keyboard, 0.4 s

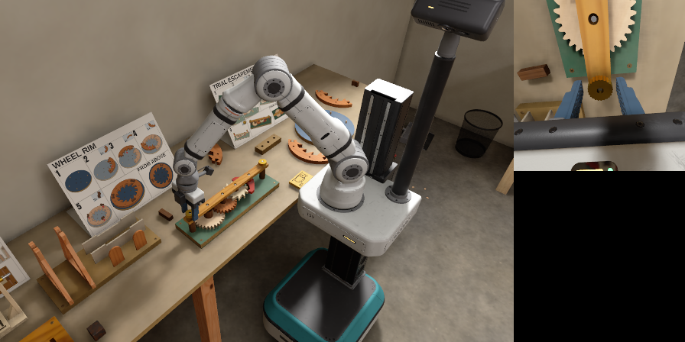R -228 1024 914, -5 100 -4, 74 1 -68, 44. Base. Camera 1113, 0 67 74, 100 0 0

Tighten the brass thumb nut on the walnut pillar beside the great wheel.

> d1 r1 w1 i2 l3 x24
